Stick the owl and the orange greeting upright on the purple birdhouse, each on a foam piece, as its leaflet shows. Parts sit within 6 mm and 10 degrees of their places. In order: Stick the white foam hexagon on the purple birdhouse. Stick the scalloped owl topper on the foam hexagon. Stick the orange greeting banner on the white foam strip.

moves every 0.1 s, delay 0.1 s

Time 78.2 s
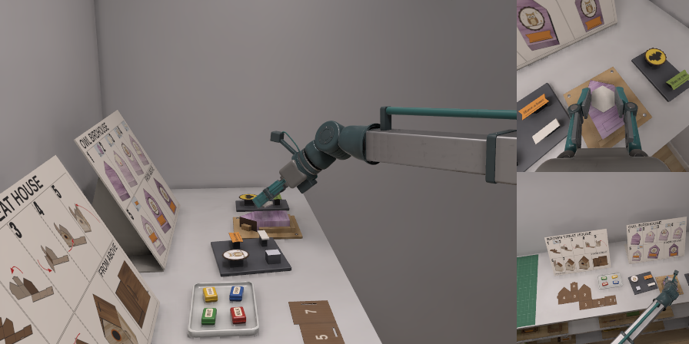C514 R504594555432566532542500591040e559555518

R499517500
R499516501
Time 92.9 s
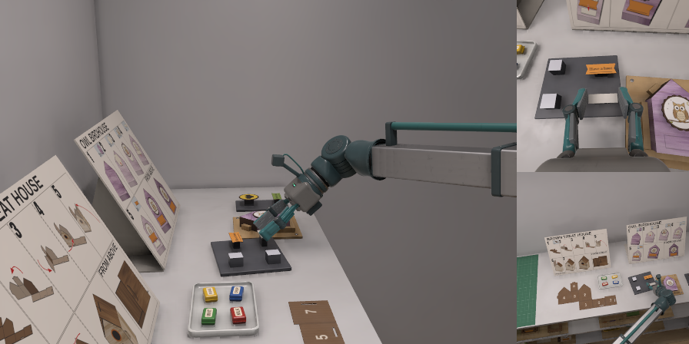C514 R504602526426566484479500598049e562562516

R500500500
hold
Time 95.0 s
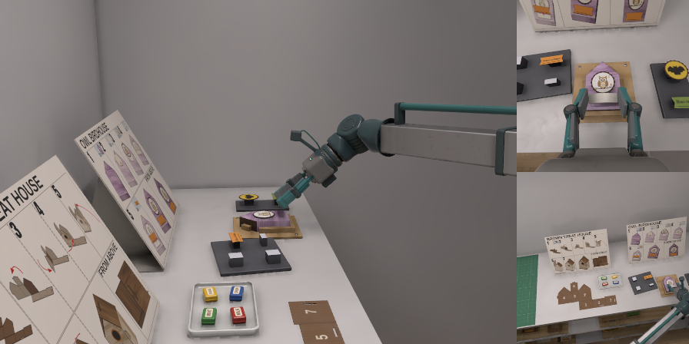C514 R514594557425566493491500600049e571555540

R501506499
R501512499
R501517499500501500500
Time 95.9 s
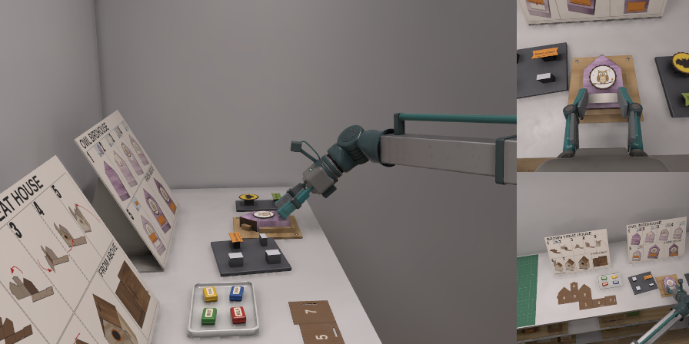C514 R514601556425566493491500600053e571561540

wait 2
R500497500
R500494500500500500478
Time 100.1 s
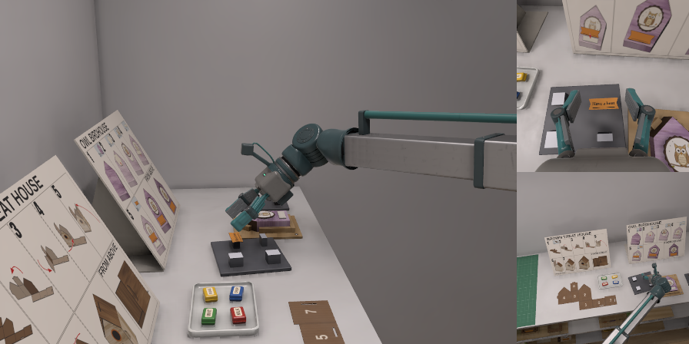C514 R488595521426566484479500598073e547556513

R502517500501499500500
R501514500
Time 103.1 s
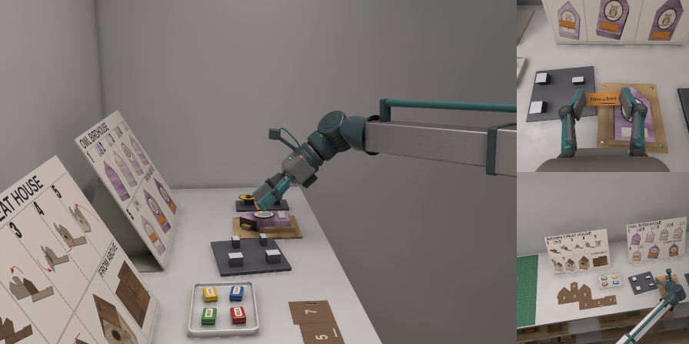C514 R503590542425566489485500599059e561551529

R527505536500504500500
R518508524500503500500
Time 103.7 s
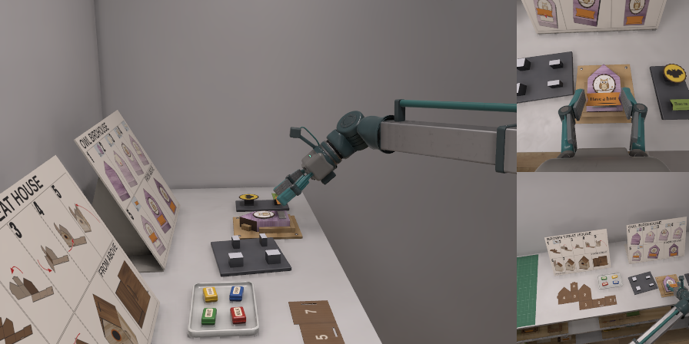C514 R514593556425565493490500600059e571554540

hold
R500501500
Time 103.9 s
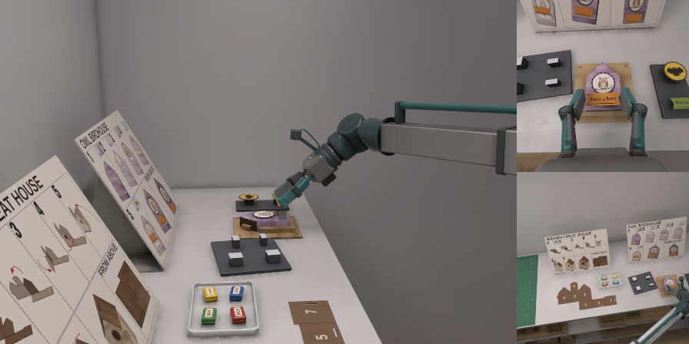C514 R514594556425565493491500600059e571555540

hold
hold
R500507500
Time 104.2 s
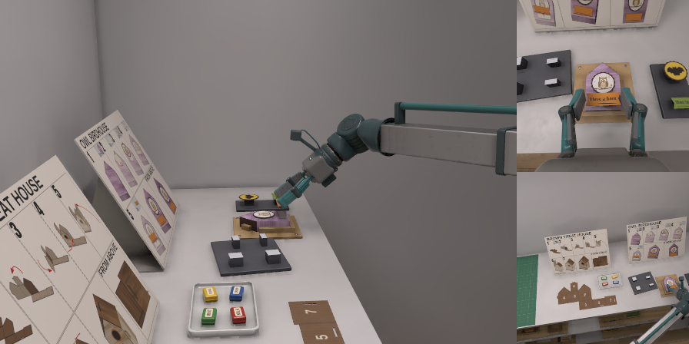C514 R514594556425565493491500600059e571555540

R500513500
R500518500
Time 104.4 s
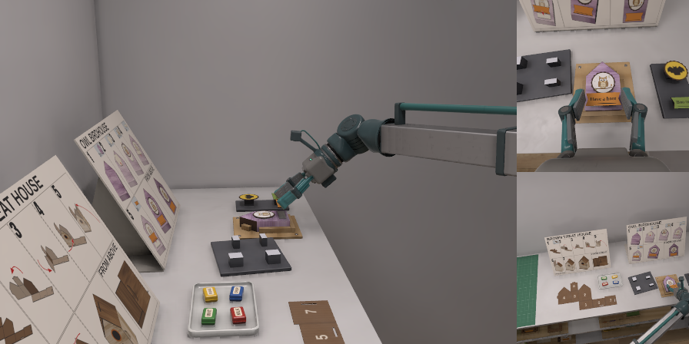C514 R514595556425566493491500600059e571555540

R500517500
R500513500
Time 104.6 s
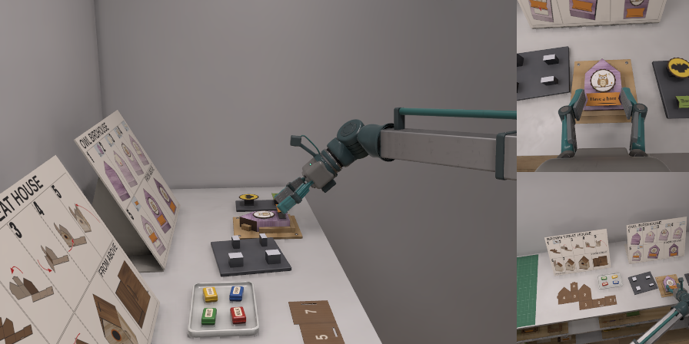C514 R514598556425565493491500600059e571558540

R500509500500500500510
R500506500500500500509
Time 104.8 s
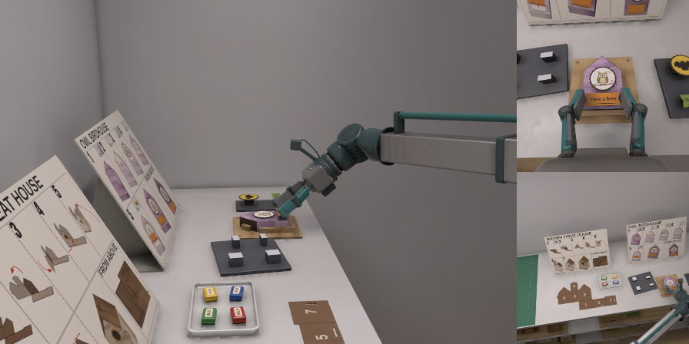C514 R514600556425565493491500600059e571560540

hold
hold
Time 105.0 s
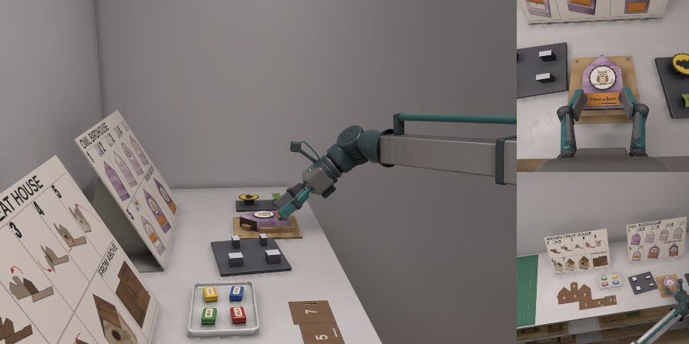C514 R514601556425565493491500600066e571561540

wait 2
R500496500
R500492500500500500473
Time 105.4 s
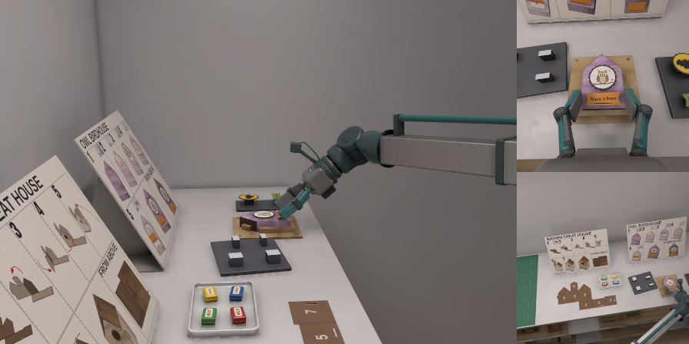C514 R514601556425565493491500600068e571561540

R501491500
R502493500
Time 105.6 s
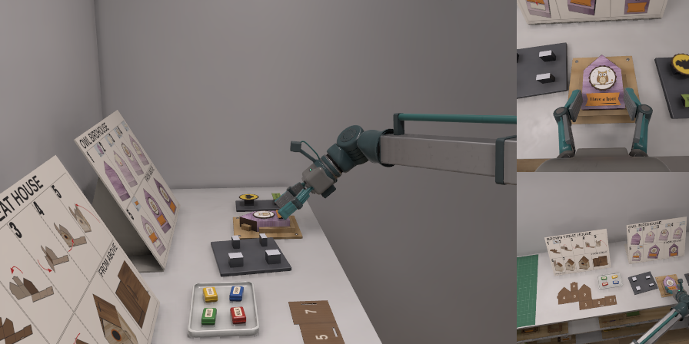C514 R514600556425565493491500600068e571560540

hold
hold
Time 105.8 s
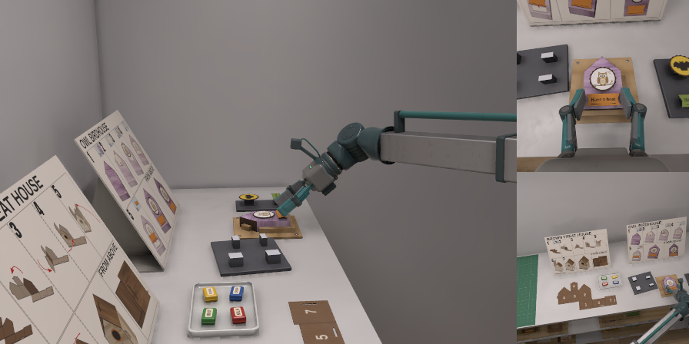C514 R514599556425565493491500600052e571559540

R500499500500500500473
hold
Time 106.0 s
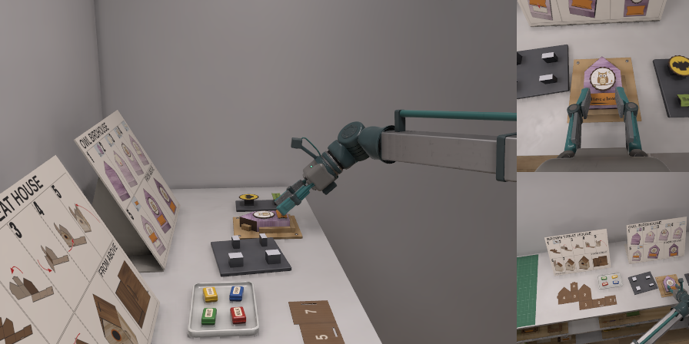C514 R514598556425565493491500600041e572559540

hold
hold
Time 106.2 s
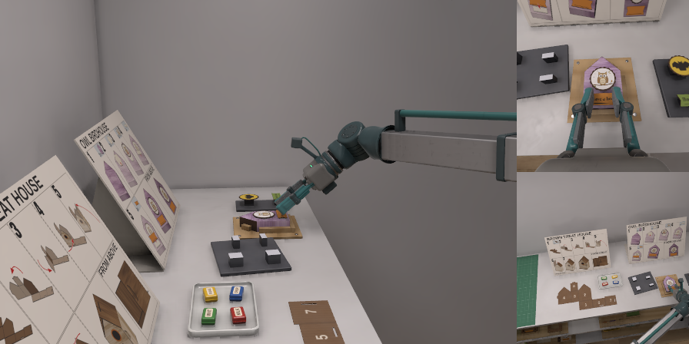C514 R514598556425565493491500600025e572559540

R500501500
R500503500
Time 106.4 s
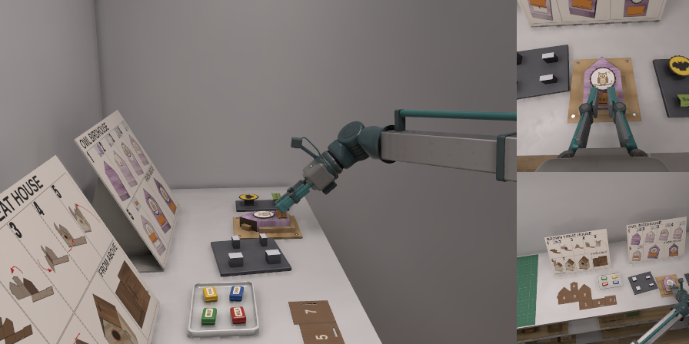C514 R514598556425565493491500600014e571559540

R500505500
R500506500
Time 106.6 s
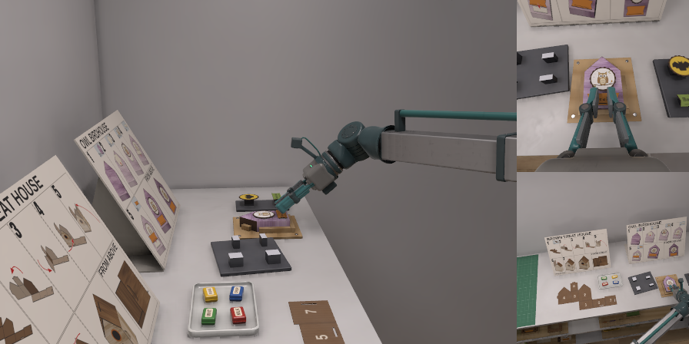C514 R514598556425565493491500600014e571559540

R500506500
hold
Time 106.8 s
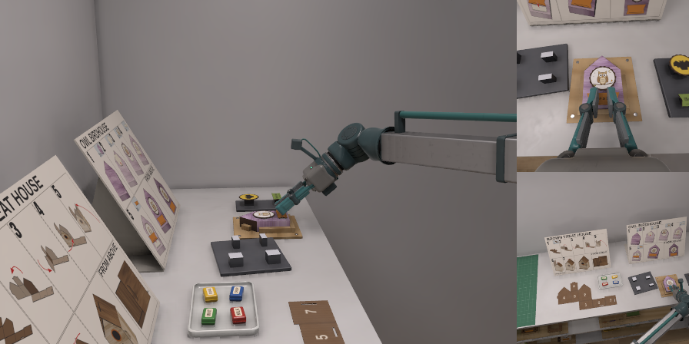C514 R514599556425565493491500600014e571560540

hold
R500499500
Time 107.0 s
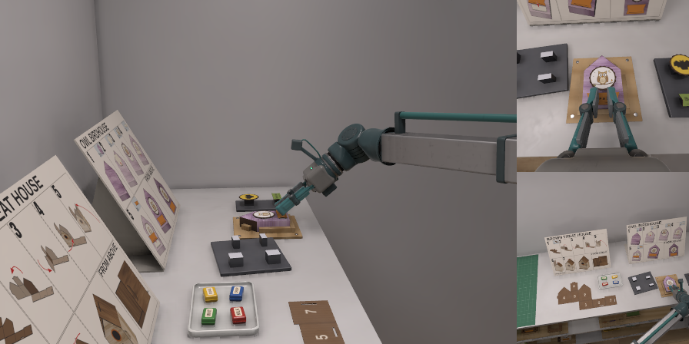C514 R514599556424565493491500600014e572560540

R500493500500500499536
R502482500
R505471500500500500540
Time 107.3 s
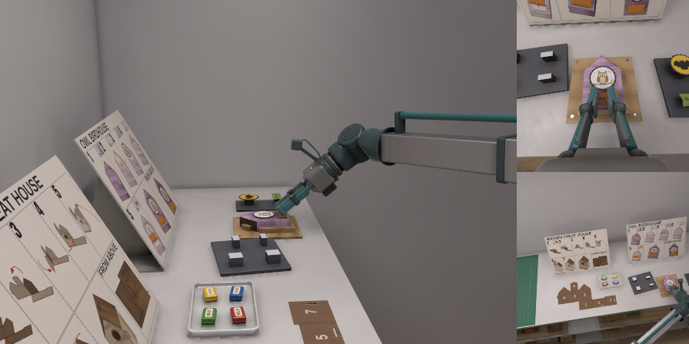C514 R514599556425565493491500600015e572560540

R512462500500500500540
R518458501500500500540
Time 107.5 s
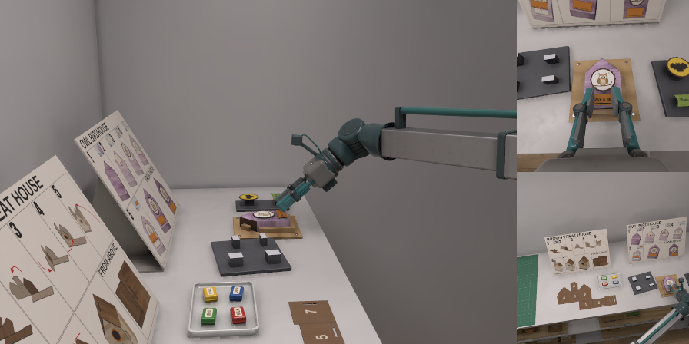C514 R515595556425566493491500600035e572556540

R517462501500500500540
R513469501500500500534
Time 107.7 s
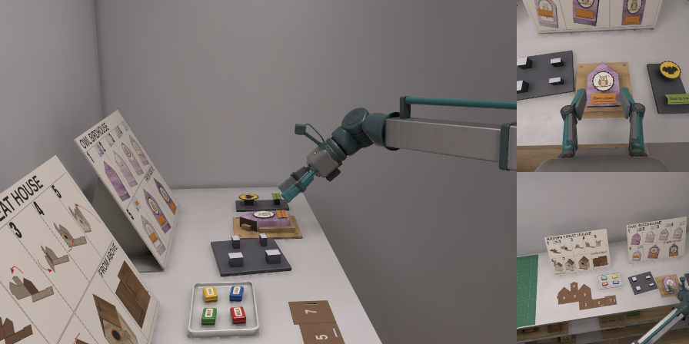C514 R517589556425566493491500600062e574550540

R507479501
R503486501
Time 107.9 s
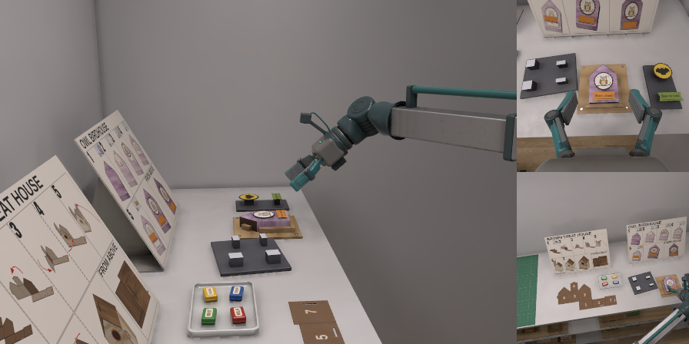C514 R520583557425566494491500600090e577545540

R501491500
hold
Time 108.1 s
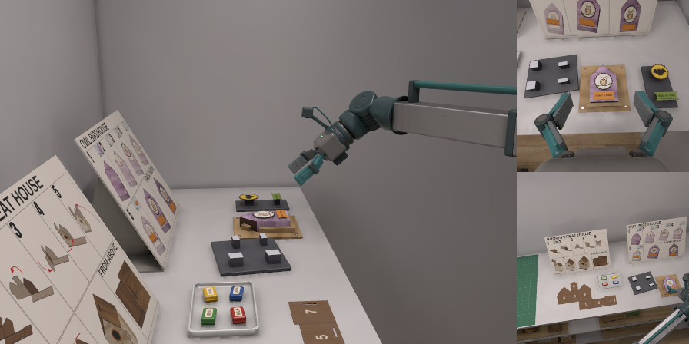C514 R521580557425566494491500600096e577543540

hold
hold
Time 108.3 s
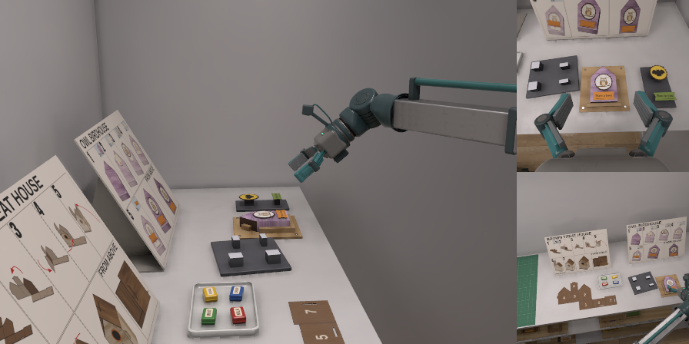C514 R521579557425566493491500600096e577542540

hold
hold
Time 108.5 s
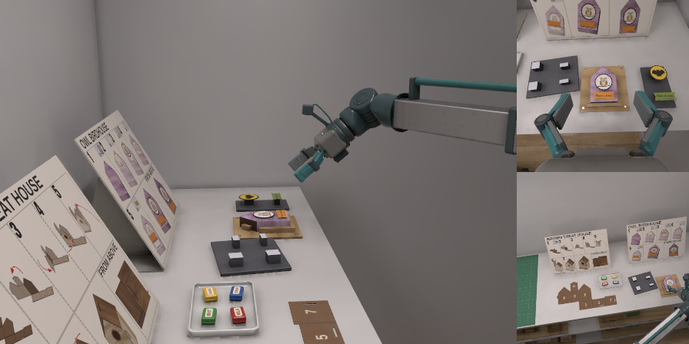C514 R521579557425566493491500600096e577542540

hold
hold
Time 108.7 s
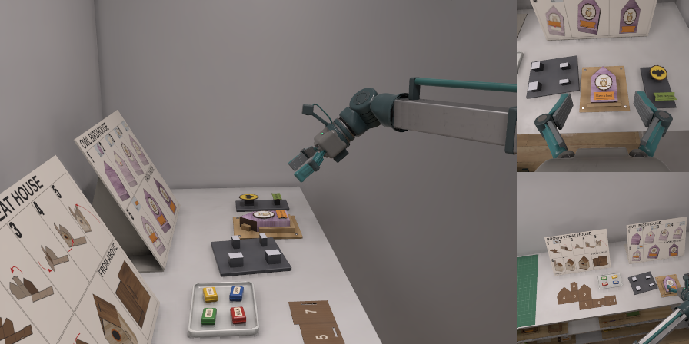C514 R521579557425566493491500600096e577542540

hold
hold
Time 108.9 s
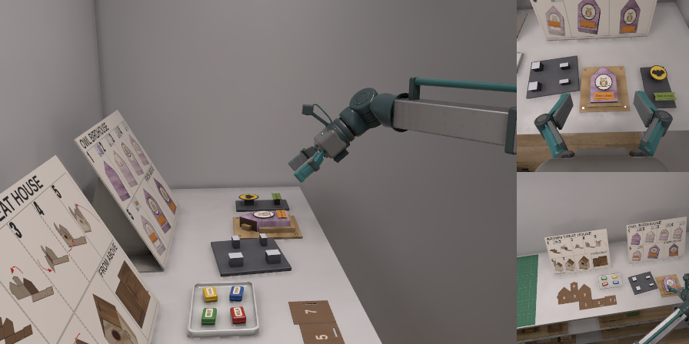C514 R521579557425566493491500600096e577542540

hold
hold
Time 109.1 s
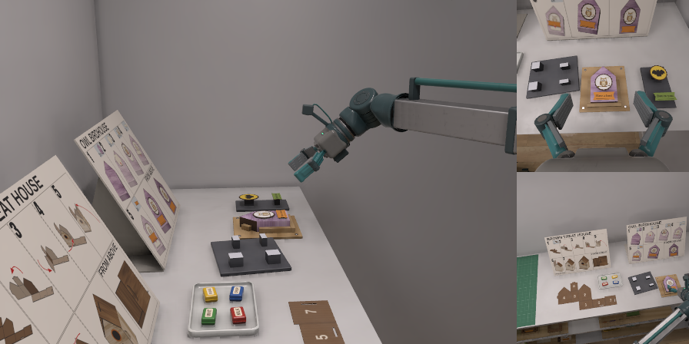C514 R521579557425566493491500600096e577542540

done
